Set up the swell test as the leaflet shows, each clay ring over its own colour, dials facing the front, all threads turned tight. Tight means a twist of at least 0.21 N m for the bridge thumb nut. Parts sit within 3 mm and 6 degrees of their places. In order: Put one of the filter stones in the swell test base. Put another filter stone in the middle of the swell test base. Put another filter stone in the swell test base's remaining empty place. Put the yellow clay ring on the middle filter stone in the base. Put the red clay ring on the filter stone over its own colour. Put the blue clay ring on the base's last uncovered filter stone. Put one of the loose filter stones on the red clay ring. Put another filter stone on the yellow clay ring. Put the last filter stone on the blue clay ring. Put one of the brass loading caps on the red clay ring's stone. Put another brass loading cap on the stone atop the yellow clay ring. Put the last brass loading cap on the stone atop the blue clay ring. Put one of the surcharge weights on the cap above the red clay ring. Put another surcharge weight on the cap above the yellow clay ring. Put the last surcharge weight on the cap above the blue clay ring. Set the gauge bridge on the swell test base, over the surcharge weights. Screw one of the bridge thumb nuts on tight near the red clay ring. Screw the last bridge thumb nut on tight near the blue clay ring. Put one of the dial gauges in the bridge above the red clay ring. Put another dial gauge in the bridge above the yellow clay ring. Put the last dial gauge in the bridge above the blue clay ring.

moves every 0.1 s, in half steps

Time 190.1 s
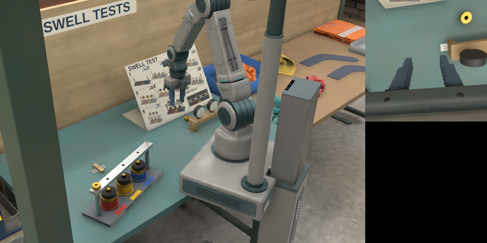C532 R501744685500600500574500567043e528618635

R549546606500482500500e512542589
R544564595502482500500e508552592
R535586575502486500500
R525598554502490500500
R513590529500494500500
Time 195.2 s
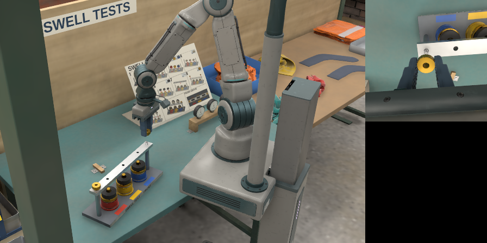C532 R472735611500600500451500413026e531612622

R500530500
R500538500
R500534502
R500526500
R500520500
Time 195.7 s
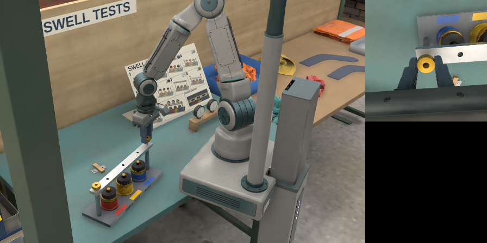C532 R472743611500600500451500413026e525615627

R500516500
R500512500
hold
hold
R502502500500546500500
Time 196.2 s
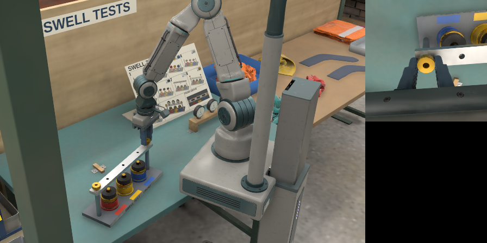C532 R472745611500600500450500414026e522616628

R502502500500594500500
R502502500502620500500
R502502500502622500500
R502502500500622500500
R502502500500622500500
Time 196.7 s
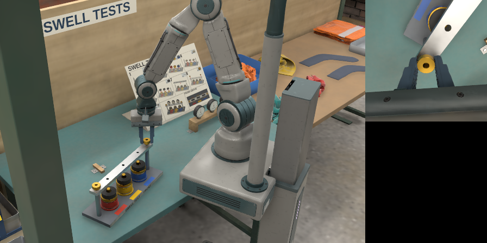C532 R472745611500600500401500486026e522614619

R502502500500622500500
R502502500500622500500
R502502500500622500500
R502502500500622500500
R502502500500622500500
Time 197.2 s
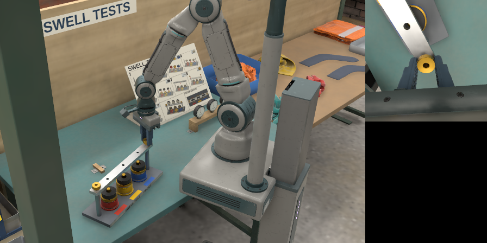C532 R472745611500600500447499585026e521613612

R500502500500622500500
R500502500500622500500
R500500500500622500500
R500500500500622500500
R500500500500622500500
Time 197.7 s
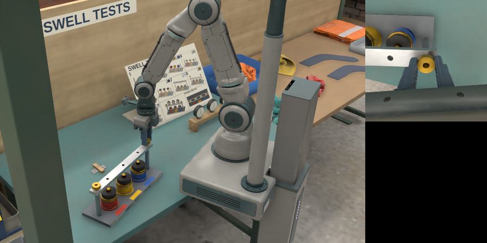C532 R472745611500600500547500588026e520613606

R500500500500620500500
R500500500500620500500
R500500500500620500500
R500500500500622500500
R500500500500620500500
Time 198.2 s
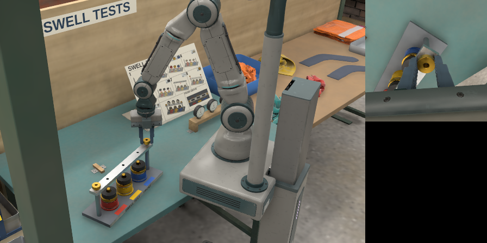C532 R472745611500600500600500502026e519613601

R500500500502620500500
R500500500502620500500
R502500500500620500500
R502500500500620502500
R502500500500620500500
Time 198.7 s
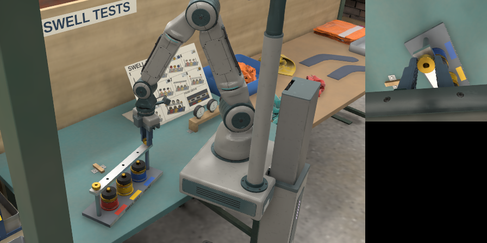C532 R472745611500600500553500415026e518613596

R502500500500620500500
R502500500500614500511
R502500500500576500500
hold
hold
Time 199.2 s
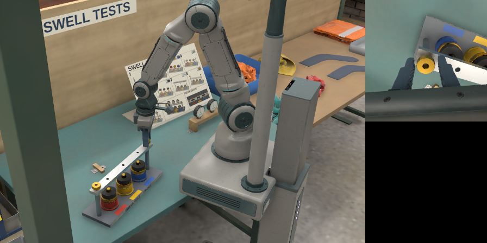C532 R472745611500600500490500400037e518613592

hold
hold
R498500502500450500500
R498500502500400500500
R500500500500374500500
R500500500500372500500
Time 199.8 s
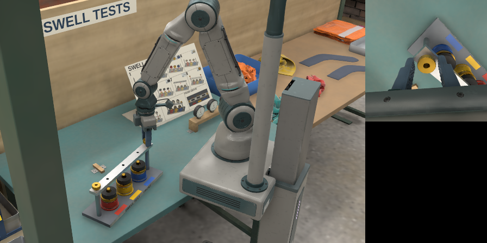C532 R472745611500600500543500410037e518613595

R500500500500372500500
R500500500500372500500
R500500500500372500500
R500500500500372500500
R500500500500372500500
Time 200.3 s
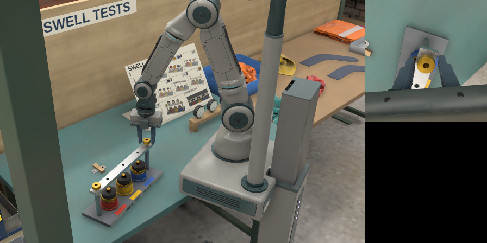C532 R472745611500600501600500499037e519613601

R500500500500372500500
R502500500500372498500
R500500500500372498500
R500500500500372500500
R500500500500372500500
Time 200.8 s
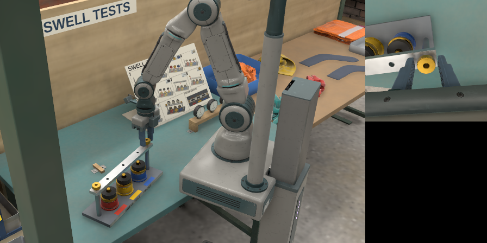C532 R472745611500600500545500589037e520613606

R500500500500370500500
R500500500500370500500e503502530
R500500502500372500500
R502500502500372500500
R500500500500372500500
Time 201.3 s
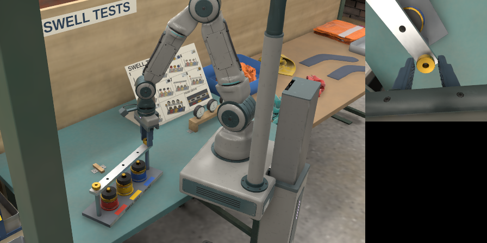C532 R472745611500600500439499579037e521613612

R500500498500372500500
R500500500500372500500
R500500500500372500500
R500500500500372500500
R500500500500372500500
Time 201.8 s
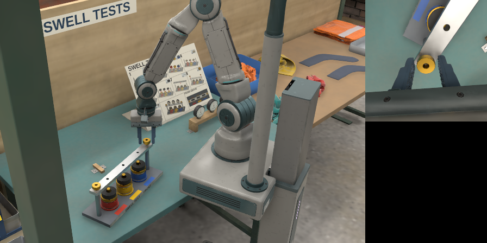C532 R472745611500600500402500480037e521614620

R500500500500372500500
R500500500500380500480
R500500500500422500500
R500500500500468500500
hold
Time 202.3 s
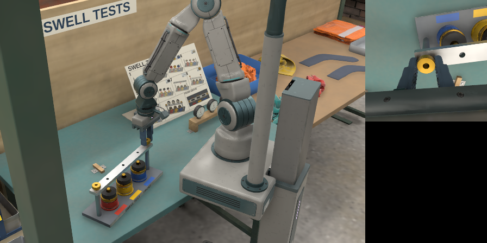C532 R472745611500600500446500416027e522616627

R500500500500508500500
R500500500500550500500
R500500500500596500500
R500500500500624500500
R500500500500628500500
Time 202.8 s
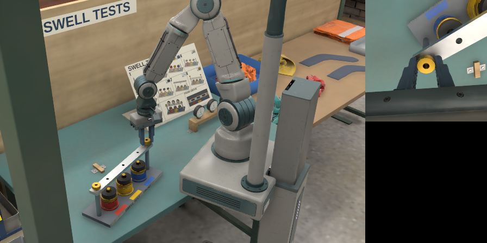C532 R472745611500600500416500446027e522615622

R500500500500628500500
R500500500500628500500
R500500500500628500500
R500500500500628500500
R500500500500628500500
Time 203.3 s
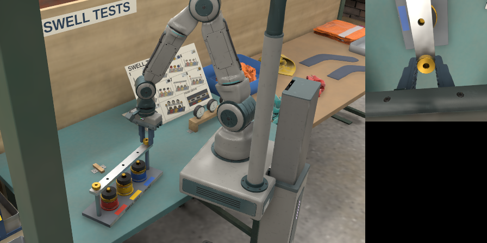C532 R472745611500600500421500561027e520613613

R500500500500628500500
R500500500500628500500
R500500500500628500500
R500500500500630500500
R500500500500630500500
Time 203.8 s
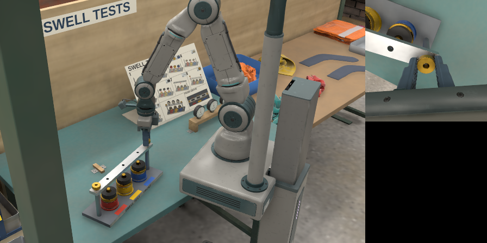C532 R472745611500600500520500598027e520613607

R500500500500628500500
R500500500500628500500
R500500500500628500500
R500500500500628500500
R500500500500628500500
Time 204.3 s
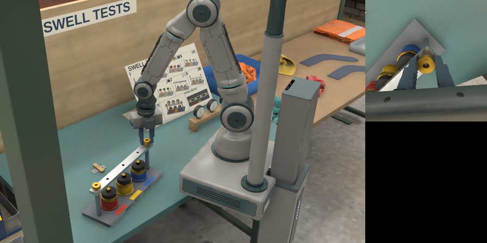C532 R472745611500600500597500525027e519613602

R500500500500628500500
R500500500500628500500
R500500500500628500500
R500500500500628500500
R500500500500628500500
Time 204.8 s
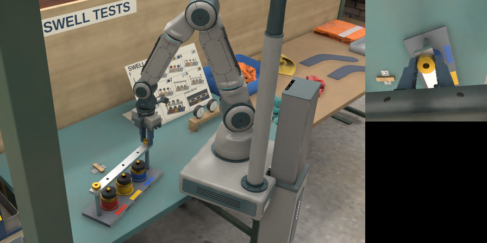C532 R472745611500600500565500424027e518613596

R500500500500630500500
R500500500500620500510
R500500500500578500500e499502490
R500500500500532500500
R500500502
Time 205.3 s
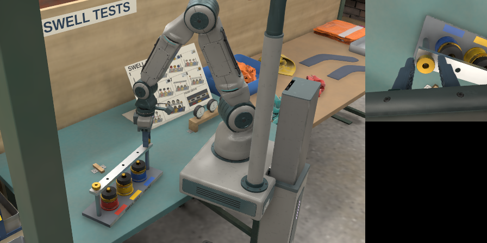C532 R472745611500600500491500400037e517613592

R500500500500500500500
R500500500
hold
hold
R500500500500450500500
R500500500500400500500
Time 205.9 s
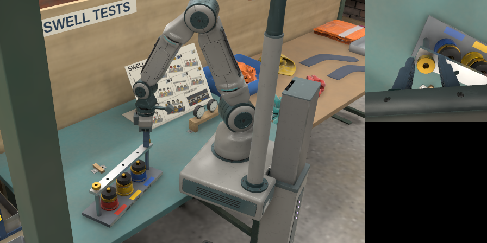C532 R472745611500600500501500400037e517613593

R500500500500374500500
R500500500500372500500
R500500500500372500500
R500500500500372500500
R502500502500372500500
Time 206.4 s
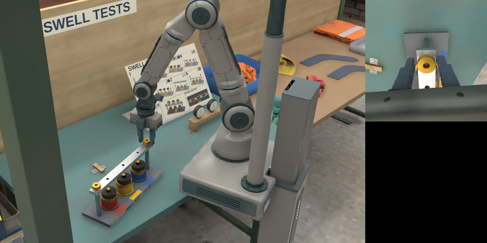C532 R472746611500600501594500466037e518613599

R502500500500372500500
R500500500500372500500
R500500500500372498500
R500498500500370498500
R500500500500370500500
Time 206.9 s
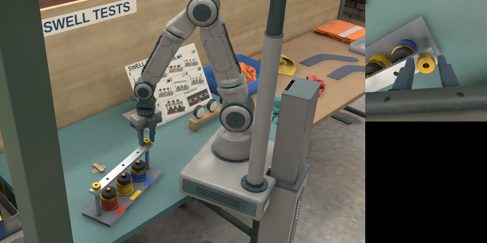C532 R472745611500600501579499562037e519613604

R500500500500372500500
R500500500500372500500
R500500500500372500500
R500500500500372500500
R502500500500372498500
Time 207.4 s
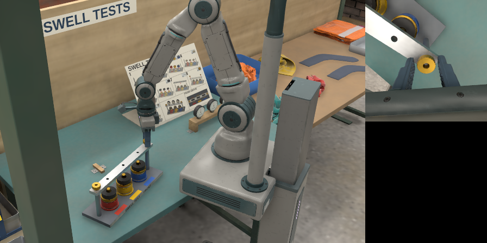C532 R472745611500600501479499598037e520613609

R500500500500372498500
R500500500500372500500
R500500502500372500500
R500500500500372500500e505506536
R500500500500372500500
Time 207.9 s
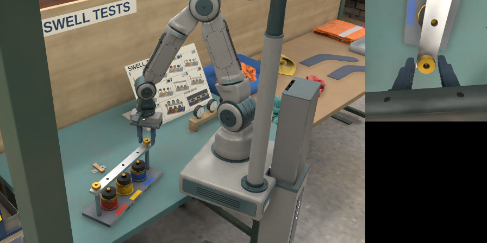C532 R472746610500600501401500513037e521614616

R500500500500372500500
R500500500500380500480
R500500500500422500500
R500500500498468500500
hold
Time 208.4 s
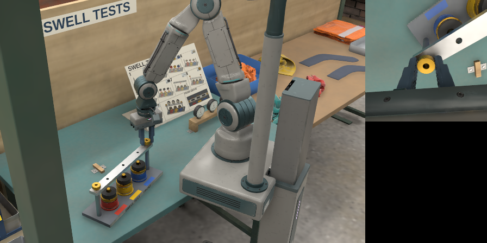C532 R472745611500600500415500447027e522615623

R500500500500508500500
R500500500500550500500
R500500500500596500500
R500500500500624500500
R500500500500628500500
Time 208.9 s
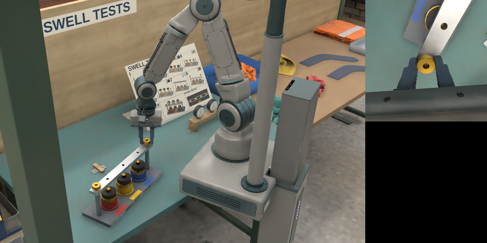C532 R472746611500600500401500510027e521614618

R500500500500628500500
R500500502500628500500
R500500502500628500500
R500500500500628500500
R500500500500628500500
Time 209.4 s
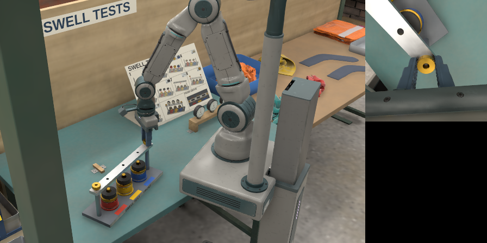C532 R472746611500600500465500594027e520613611

R502500500500628500500
R502500500500630500500
R502500500500630500500
R502500500500628500500
R502500500500628500500
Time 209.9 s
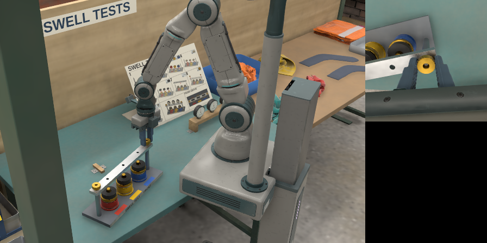C532 R472746611500600500569500572027e519613605

R502500500500628500500
R500500500500628500500
R500500500500628500500
R500500500500628500500
R500500500500628500500
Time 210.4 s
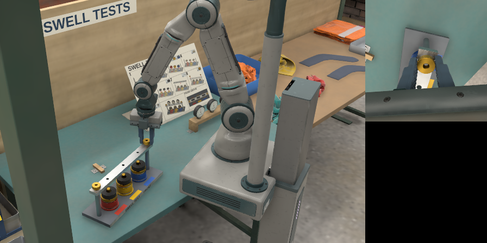C532 R472746611500600500595500470027e518613600

R500500500500628500500
R500500500500628500500
R500500500500628500500
R500500500500628500500
R500500500500620500510
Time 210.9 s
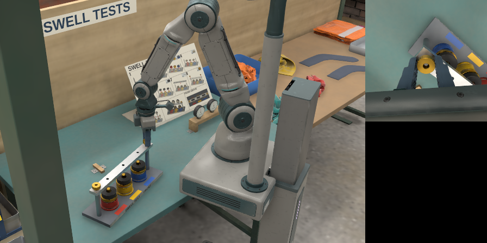C532 R472746611500600500515500401028e517613594

R500500500500580500500
hold
R500500500500506500500
R500500500
hold
hold
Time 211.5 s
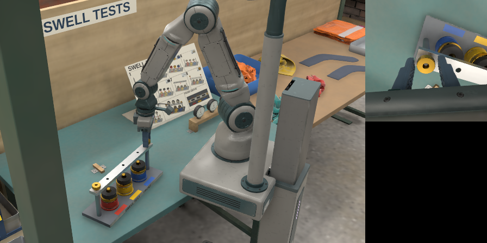C532 R472746611500600500490500400037e517614592

R500500500500450500500
R500500500500400500500
R500500502500374500500
R500500502500372500500
R500500500500372500500
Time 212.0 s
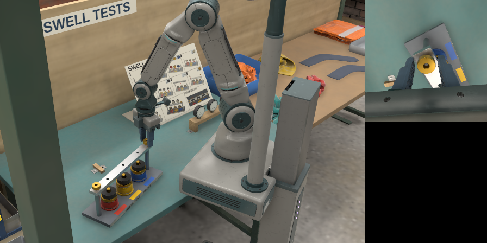C532 R472746611500600501571501429037e518613596

R500500500500372500500
R500500500500372500500
R500500500500372500500
R500500500500372498500
R500500500500372498500
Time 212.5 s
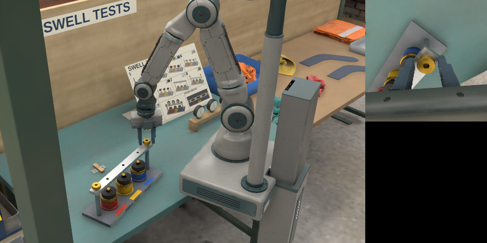C532 R472746611500600501595500532037e519613602

R500500500500372500500
R502500500500372500500
R502498500500372500500
R500500500500372498500
R500500500500372500500
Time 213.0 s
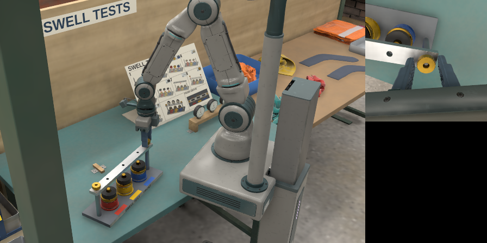C532 R472746611500600501513499599037e519613607

R500500500500370500500
R500500500500370500500e503502532
R500500500500372498500
R500500502500372500500
R500500500500372500500
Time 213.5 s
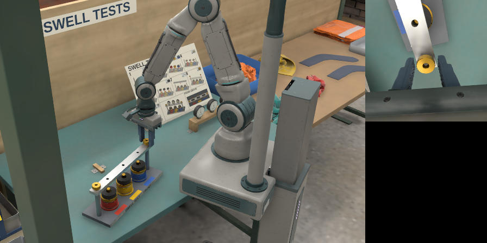C532 R472746611500600500416499554037e520614614

R500500500500372500500
R500500500500372500500
R500500500500372500500
R502500500500380500480
R500500500500422500500
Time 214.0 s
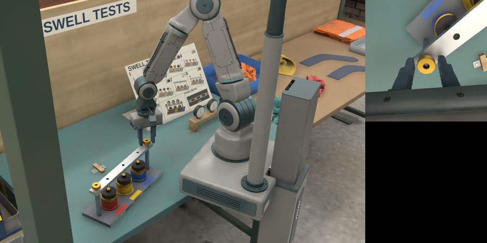C532 R472746611500600500412500452037e521615622

R498500500500468500500
R500500500
hold
hold
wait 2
R500500500500508500500
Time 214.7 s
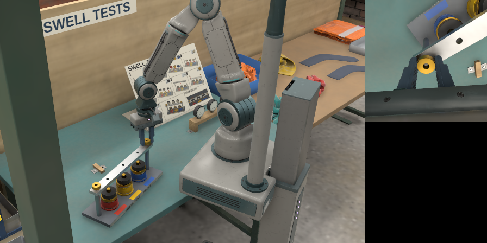C532 R472746611500600501415500447027e521615623

R500500500500550500500
R500500500500596500500
R500500500500622500500
R500500500500628500500
R500500500500628500500
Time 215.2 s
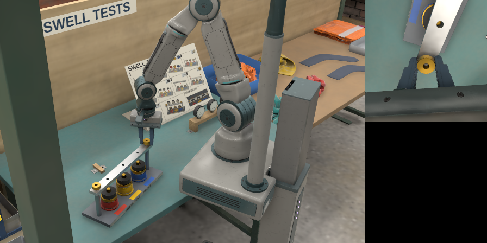C532 R472746611500600500400500510027e520614617

R500500500500628500500
R500500500500628500500
R500500500500628500500
R500500500500628500500
R500500500500628500500
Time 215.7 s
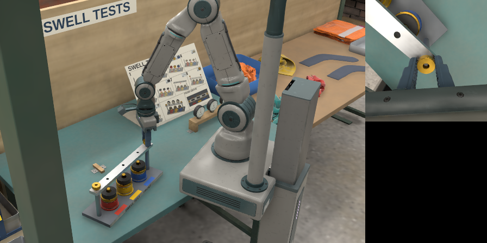C532 R472746611500600500465500594027e519613610

R500500500500628500500
R500500500500628500500
R502500500502628500500
R502500500502630500500
R502500500500630500500
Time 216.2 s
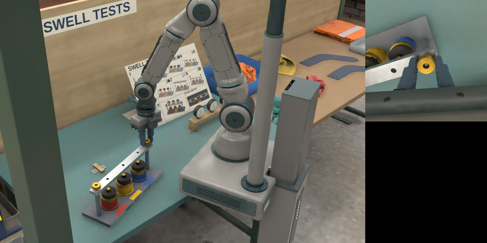C532 R472746611500600500569500573027e519613604

R500500500500628500500
R500500500500628500500
R500500500500628500500
R500500500500628500500
R500500500500628500500
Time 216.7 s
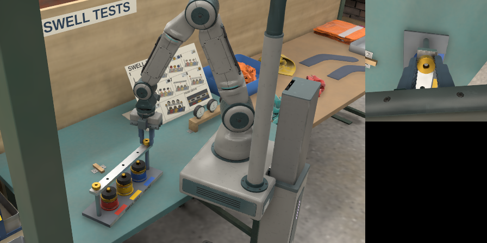C532 R472746611500600500595500470027e518613598

R500500500500628500500
R500500500500628500500
R500500500500628500500
R500500500500620500510
R500500500500580500500
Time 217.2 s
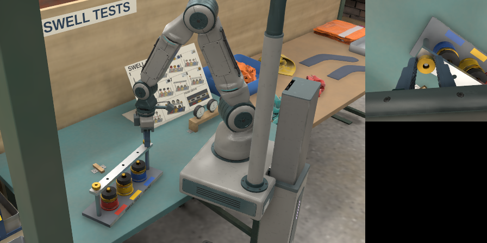C532 R472746611500600500505500400037e517614592

hold
hold
hold
hold
R500500500500452500500
R500500500500402500500
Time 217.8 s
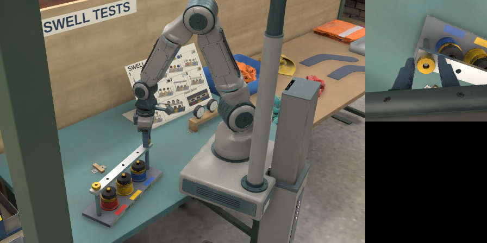C532 R472746611500600500501500400037e516614592

R500500500500374500500
R500500500500372500500
R500498500500374500500
R500498500500374500500
R500500502500374500500
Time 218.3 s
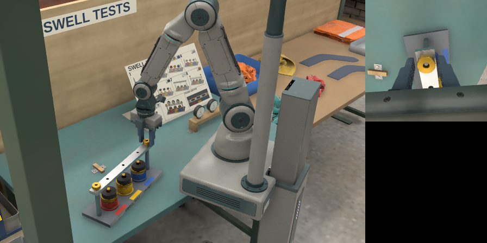C532 R472746611500600501589501455037e518613598

R500500500500372500500
R500500500500372500500
R502500500500374498500
R502500500500374498500
R500500500500374500500
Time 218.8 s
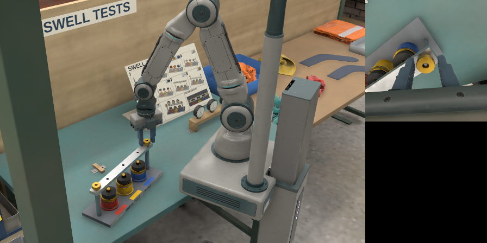C532 R472746611500600501580500560037e518613603

R500500500500372500500
R500500500500372500500e503502530
R500500500500374498500
R500500502500374498500
R500500500500374500500
